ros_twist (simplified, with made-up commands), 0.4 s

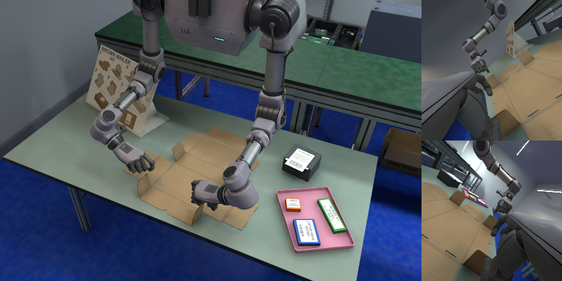R 291 -145 97, 3 35 -94, 9 93 35, 28, tips 16 17 108, 24 76 109, 5 43 74, -11 40 66, -27 38 59. L 316 112 97, -4 -34 -94, 9 93 -35, 28, tips 16 -17 109, 24 -76 110, 5 -43 74, -11 -40 66, -27 -38 59. Base. Camera 1083 508 1112, -69 -33 -65, -44 90 1

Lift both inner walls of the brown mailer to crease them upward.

right_twist: {linear: {x: -0.092, y: -0.147, z: -0.062}, angular: {x: -0.26, y: 0.02, z: 0.00}}
right_gripper: {position: 0.028}
right_thumb: {thumb_x: 0.000, thumb_y: 0.000, thumb_z: 0.000}
right_index: {index_x: 0.000, index_y: 0.000, index_z: 0.000}
right_middle: {middle_x: 0.000, middle_y: 0.000, middle_z: 0.000}
right_ring: {ring_x: 0.000, ring_y: 0.000, ring_z: 0.000}
right_little: {little_x: 0.000, little_y: 0.000, little_z: 0.000}
left_twist: {linear: {x: -0.061, y: 0.162, z: -0.061}, angular: {x: 0.25, y: -0.03, z: 0.00}}
left_gripper: {position: 0.028}
left_thumb: {thumb_x: 0.000, thumb_y: 0.000, thumb_z: 0.000}
left_index: {index_x: 0.000, index_y: 0.000, index_z: 0.000}
left_middle: {middle_x: 0.000, middle_y: 0.000, middle_z: 0.000}
left_ring: {ring_x: 0.000, ring_y: 0.000, ring_z: 0.000}
left_little: {little_x: 0.000, little_y: 0.000, little_z: 0.000}
cmd_vel: {linear: {x: 0.000, y: 0.000}, angular: {z: 0.000}}
